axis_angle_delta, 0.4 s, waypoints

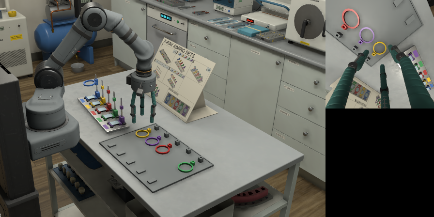R 471 -12 91, -1 2 -100, -100 2 1, 70. Base. Camera -405 -1285 951, 54 70 -47, 80 -60 2

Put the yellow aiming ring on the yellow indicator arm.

position: -0.1 0.2 -6.9; rotation: -0.68 -0.69 0.25 1.4
base: 0.0 0.0 0.0
